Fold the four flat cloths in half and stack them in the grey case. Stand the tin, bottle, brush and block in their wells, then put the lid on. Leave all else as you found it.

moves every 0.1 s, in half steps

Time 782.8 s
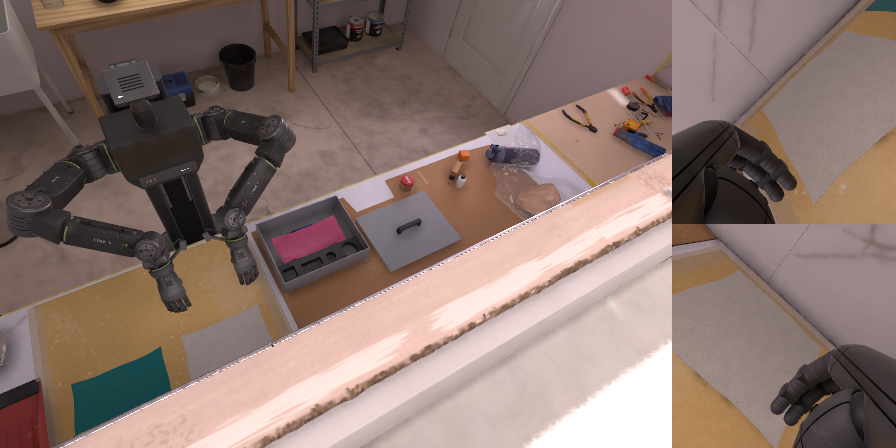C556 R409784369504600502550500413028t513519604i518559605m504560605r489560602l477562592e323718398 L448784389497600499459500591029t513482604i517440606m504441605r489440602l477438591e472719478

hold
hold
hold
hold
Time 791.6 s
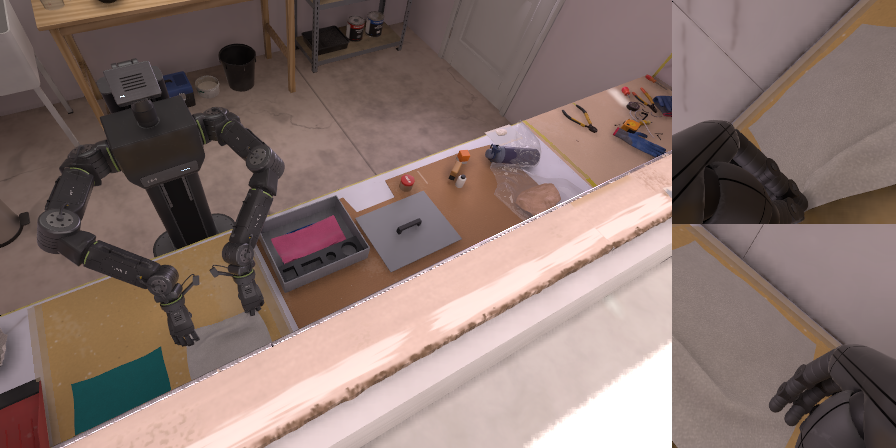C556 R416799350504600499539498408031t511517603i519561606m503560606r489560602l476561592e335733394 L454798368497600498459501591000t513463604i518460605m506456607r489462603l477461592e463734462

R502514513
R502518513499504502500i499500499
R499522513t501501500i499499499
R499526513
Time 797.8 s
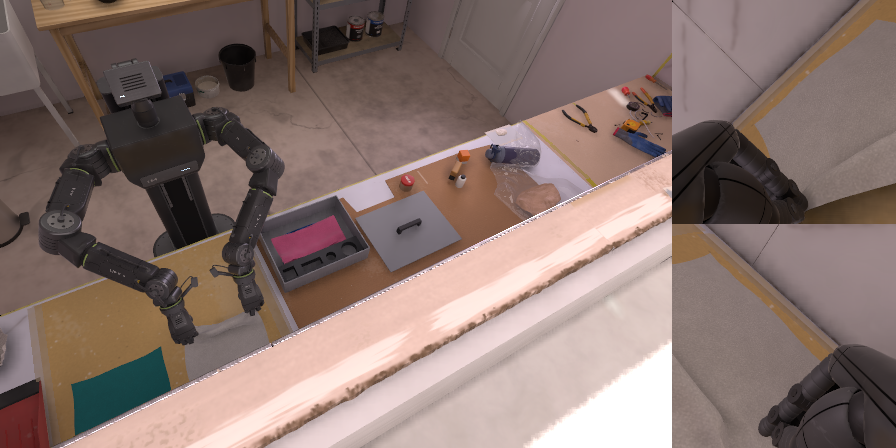C556 R417799348504600501547499412000t512542600i520539605m503540604r489542603l477544592e335734394 L454798368497600498459501591000t513463604i518460605m506456607r489462603l477461592e463734462

R499500502500510500500t497474502i503523504m499521502r500520501l500519500
R498498503498516499500t497471502i503527504m499520502r500516500l500519500
R499498506498520499500t500482501i500518502m501514500r501508499
R499500506498522499500t501492500i498509499m501507499r501506499l501506499
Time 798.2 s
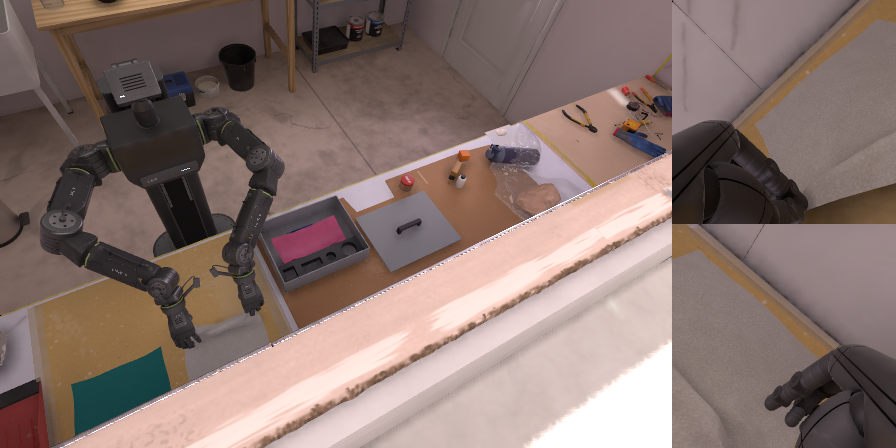C556 R416799348504600500540499408036t509514602i522564609m502562607r489560603l476564592e336734394 L454798368497600498459501591000t513463604i518460605m506456607r489462603l477461592e463734462

R500502509500522500500t502498501i498503498l501503499
R500504509500522500500i498502498e522496506
R500504509500520500500t501501501i498500499
R497504510497518501500t501501501i499499499
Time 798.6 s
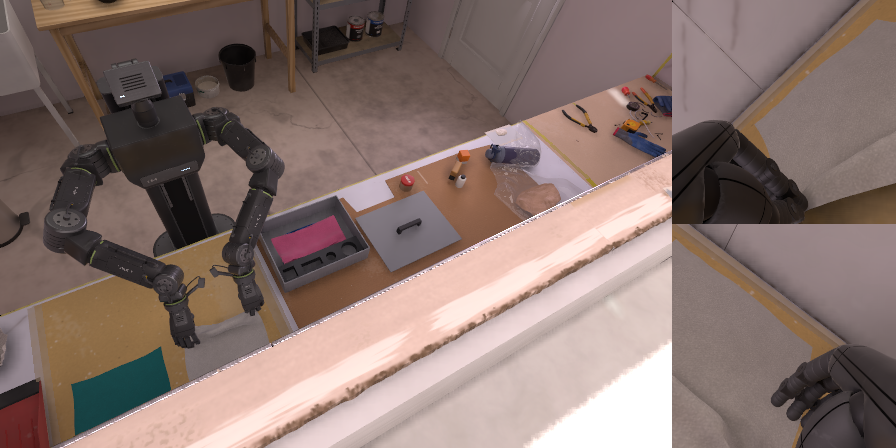C556 R417800349504600500528499404041t511512603i519566607m503565606r490565602l477567592e339733395 L454798368497600498459501591000t513463604i518460605m506456607r489462603l477461592e463734462

R499506511497514501500i499499499
R498508512500512500500
R498510512500508500500
R497512514500506500500t501501501m500499500
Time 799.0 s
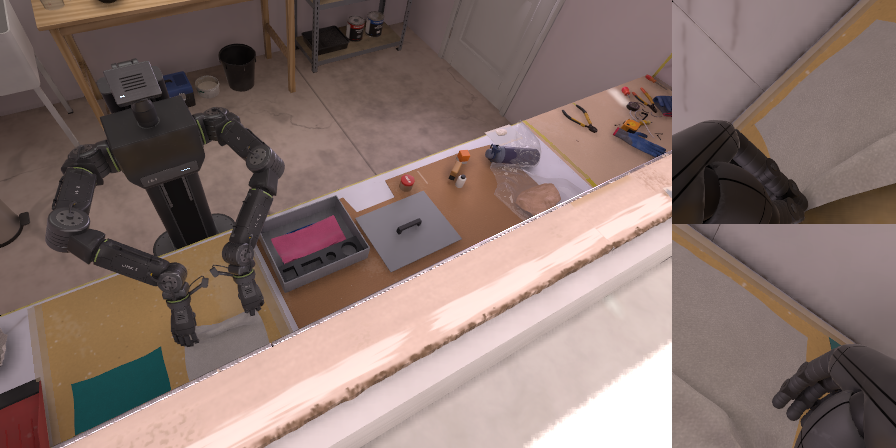C556 R416801350504600499521498402040t511513604i518565606m503565606r490565602l477567592e340733395 L454798368497600498459501591000t513463604i518460605m506456607r489462603l477461592e463734462

R498518515
R498528515i499500499
R498534515
R499536511
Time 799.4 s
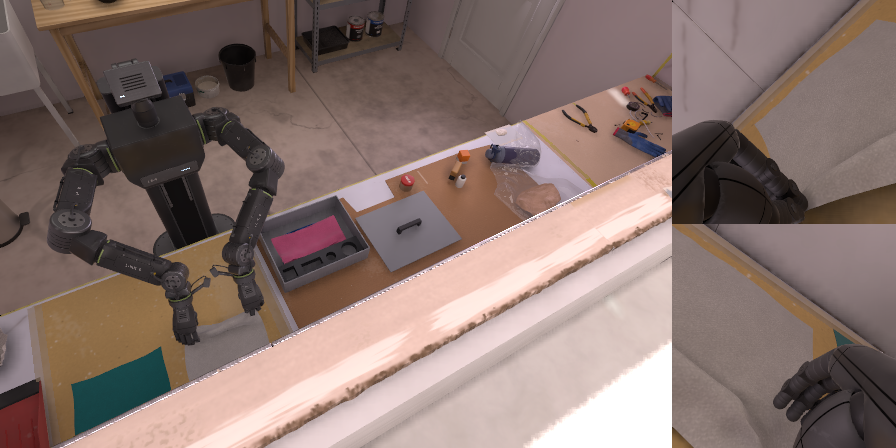C556 R416804352504600499520498402038t512514605i518565605m503564606r490565602l477567592e340734395 L454798368497600498459501591000t513463604i518460605m506456607r489462603l477461592e463734462

R499532506
R498524503
R499516502
hold
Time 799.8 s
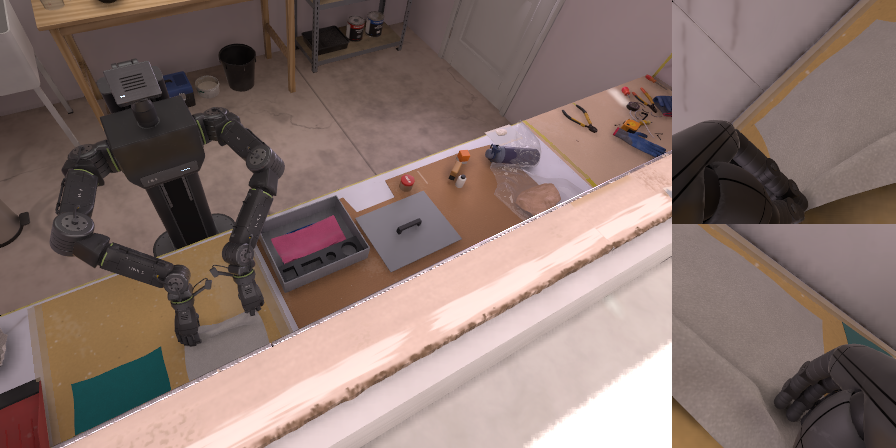C556 R416809353504600499520498402038t512514605i517565605m503564606r490565602l477567592e341737394 L454798368497600498459501591000t513463604i518460605m506456607r489462603l477461592e463734462

hold
R499506502
Rt501500500m501500500
hold
Rt501503500i500498501m500497500r500497500l500496500
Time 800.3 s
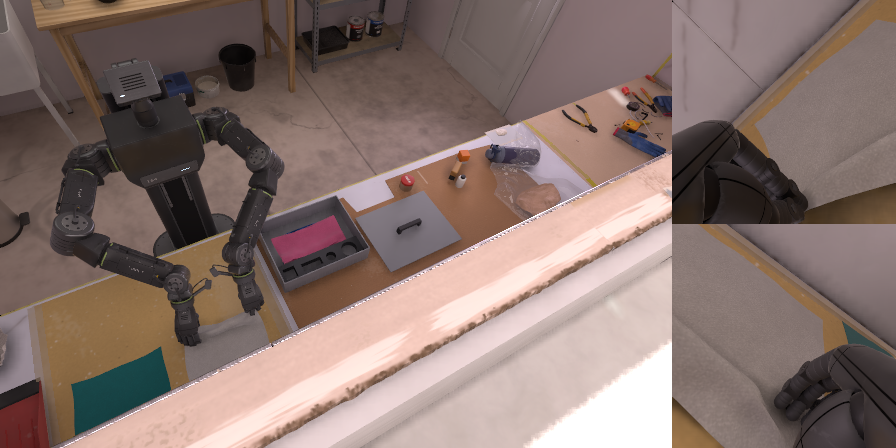C556 R416809353504600499520498402038t512514605i517565605m504564605r490565602l477567591e341737394 L454797368497600498459501591000t513463604i518460605m506456607r489462603l477461592e463734462

Rt500505500i500496501m500495500r500495500l500494500
Ri500495500m500495500r500494500
Rt500505500i500494500m500495500r500494500l500495500
Rt501506500i500494500m500495500r500494500l500495500
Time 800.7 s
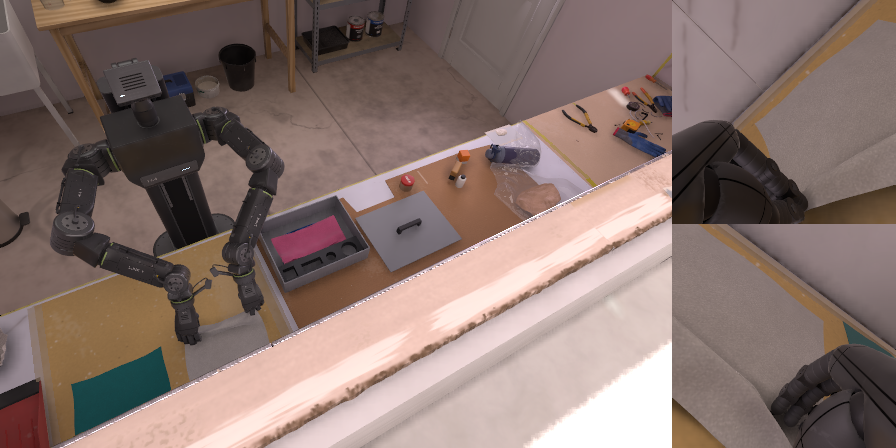C556 R416809353504600499520498402031t512515605i517559606m503558605r490557603l477560592e341737394 L454797368497600498459501591000t513463604i518460605m506456607r489462603l477461592e462734462

Ri500494500m500495500r500494500l500495500
Rt501507500i500494500m500495500r500494500l500495500
Rt501508500i500494500m500495500r500494500l500495500
Rt501509500i500494500m500495500r500494500l500495500
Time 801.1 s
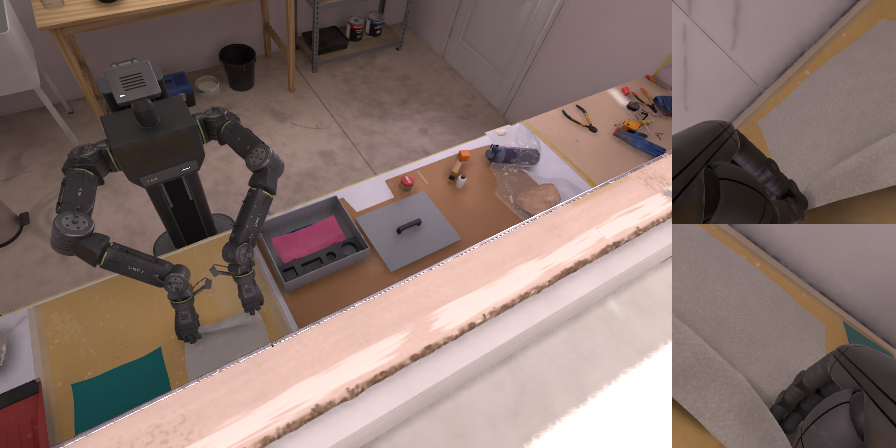C556 R416809353504600499520499402024t512516605i517552606m503553605r490551603l477554592e341737394 L454797368497600498459501591000t513463604i518460605m506456607r489462603l477461592e462734462

Rt501510499i500493500m500495500r500494500l500495500
Rt501512499i500493500m500495500r500494499l500495500
Rt501512499i500493499m500495500r500494499l500495500
Ri500492498m500494500r500495500l500495500
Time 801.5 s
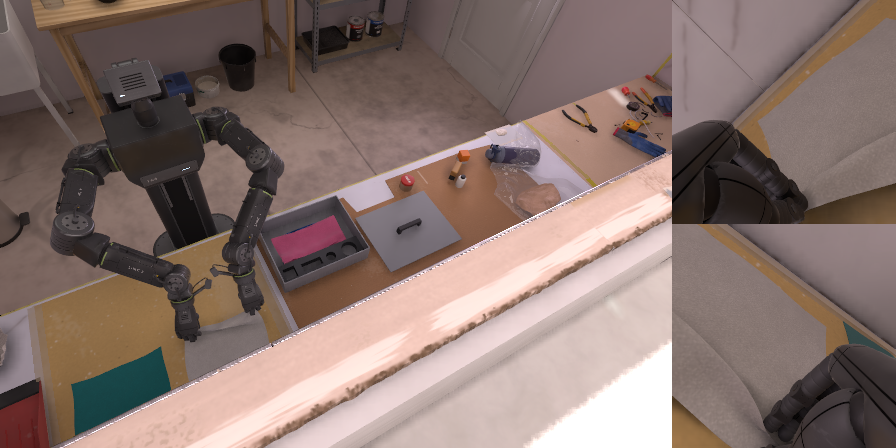C556 R416809353504600499520499402009t512523606i517543606m503546606r490542602l476547592e341737394 L454797368497600498459501591000t513463604i518460605m506456607r489462603l477461592e462734462

Rt500511499m500494500r500496500l500495500
Rt500510499m500494500r500497500l500495500
Rt500510499m500495500l501495500
Rt500511499
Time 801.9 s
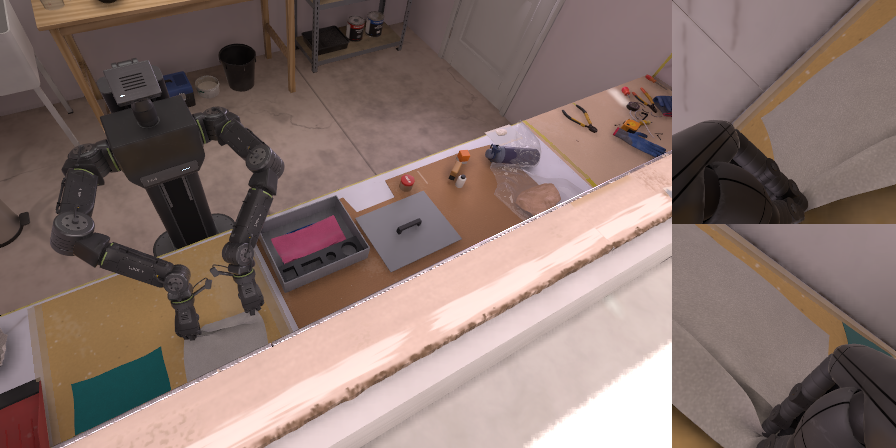C556 R416809353504600499520498402000t513527606i518540605m503540606r490539602l477541592e341737394 L454797368497600498459501591000t513463604i518460605m506456607r489462603l477461592e462734462

Rt501512497i500496499m500497499
Rt502524491i499489495m501494496
Rt503534484i497483492m501491495
Rt504536482i498482491m501490494
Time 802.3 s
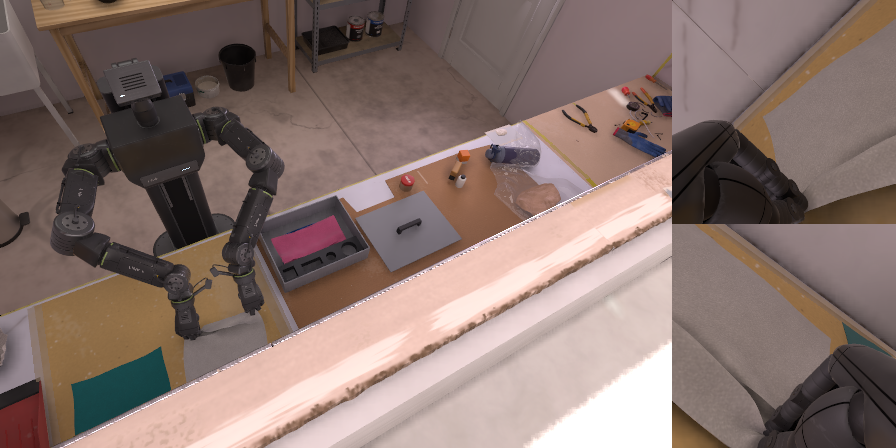C556 R416809353504600499520498402000t513530606i516540605m504540606r490538602l477539592e341737394 L454797368497600498459501591000t513463604i518460605m506456607r489462603l477461592e463734462

hold
hold
hold
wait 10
R497498501
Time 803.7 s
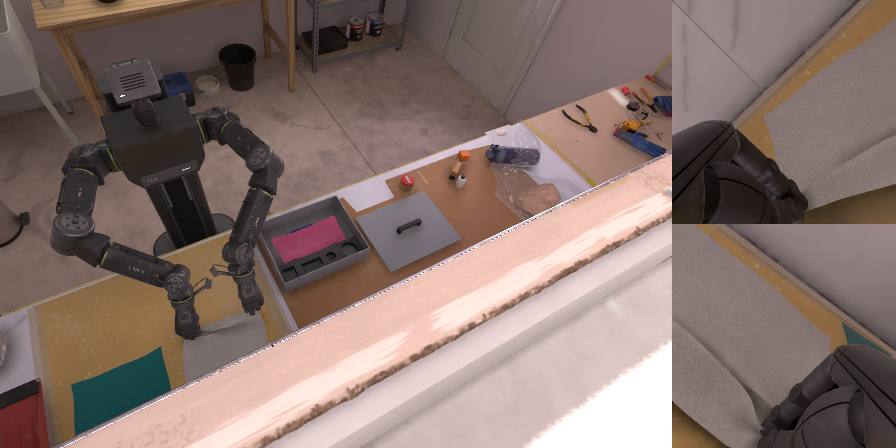C556 R416809353504600499520498402000t513530606i518539605m503539606r490538602l477539592e341737394 L454797368497600498459501591000t513463604i518460605m506456607r489462603l477461592e462734462

R498490499
R498482499e503488502
R500478500
R500474500500496500500
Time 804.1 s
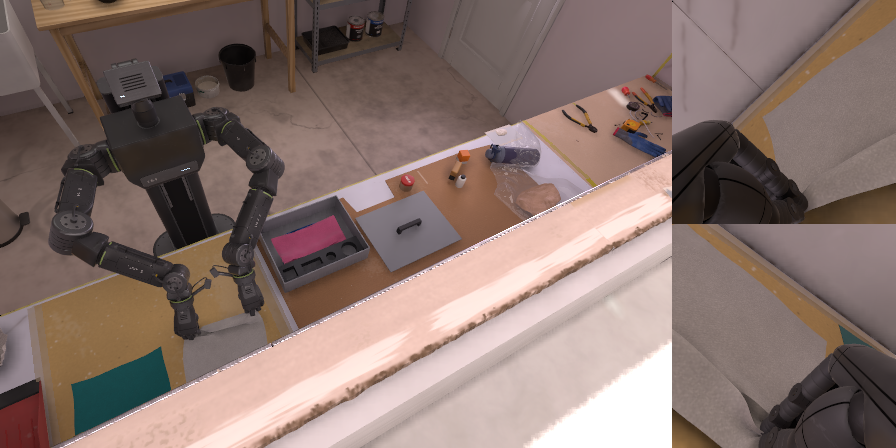C556 R416807352504600499520498402000t513532605i518540605m503538605r490538602l477539592e341735395 L454798367497600498459501591000t513463604i518460605m506456607r489462603l477461592e463734462

R500474500500494500500
R501474498502490501500
R502476497502488501500
R502478497502488501500
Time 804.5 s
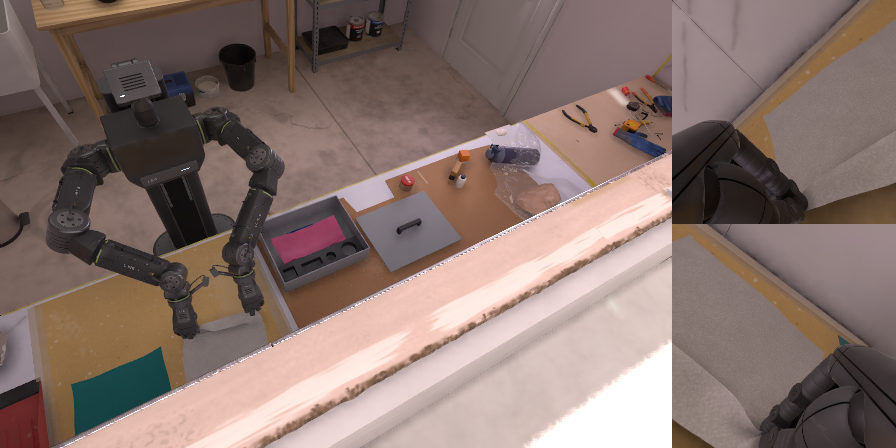C556 R416803352503600500524499403000t513532605i518540605m503538605r490538602l477539592e340734395 L454798368497600498459501591000t513463604i518460605m506456607r489462603l477461592e463734462

R501482498501488498500
hold
hold
R499496502
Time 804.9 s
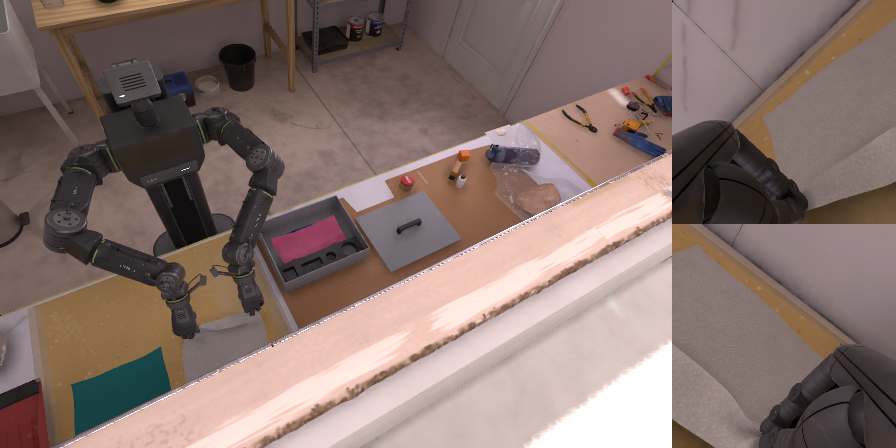C556 R417801351504600500529499404000t513532605i518540605m503538605r490538602l477539592e338733394 L454798368497600498459501591000t513463604i518460605m506456607r489462603l477461592e463734462

hold
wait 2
R500494500500498500500 L501492503
R501488498500496500500 L502488501
R502478497500494500500 L503480499
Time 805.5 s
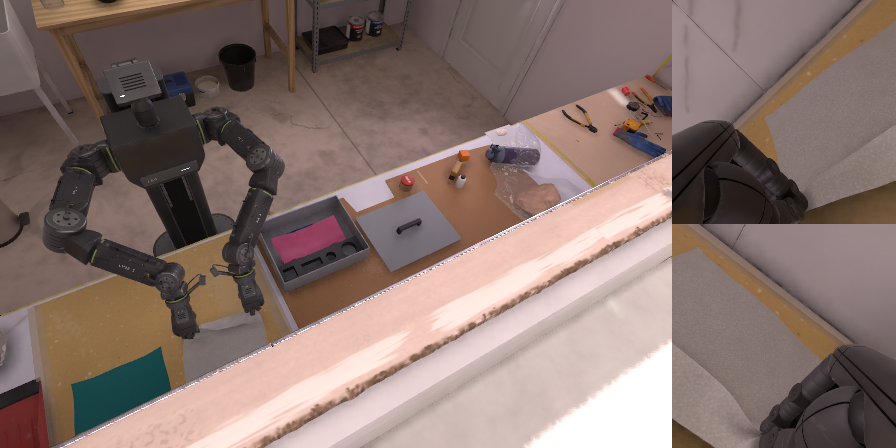C556 R417801351504600500530499405000t513532605i518540605m503538605r490538602l477539592e338733394 L455797367497600498459501591000t513463604i518460605m506456607r489462603l477461592e463733462

R503472495499492502500 L503472499501502498500
R504464493501488503500 L504464500
R504458493502486501500 L505458498
R504450493500484500500 L505450498500502500500
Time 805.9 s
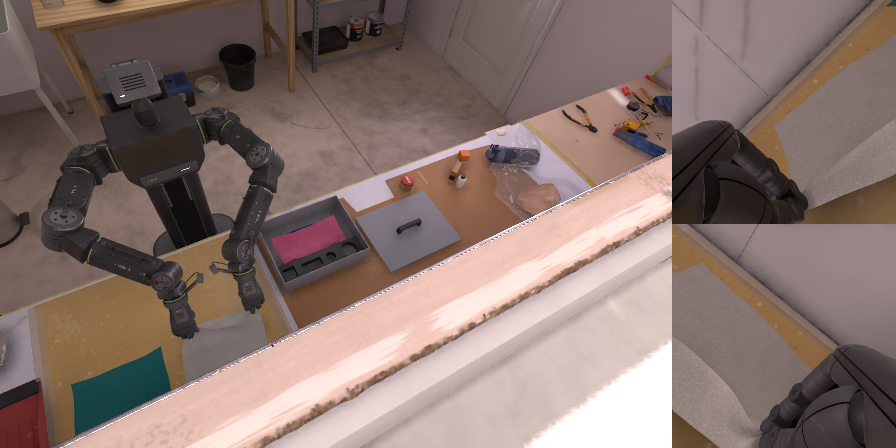C556 R418795350503600501536500407000t513532605i518540605m503538605r490538602l477539592e338731395 L455792367498600498460501592000t513463604i518460605m506456607r489462603l477461592e463732462

R504444493500484500500e497482505 L504444500e495480502
R503438495500484500500 L505438503e494474503
R504434498500484500500 L505436503
R501434498500488500500 L504434505
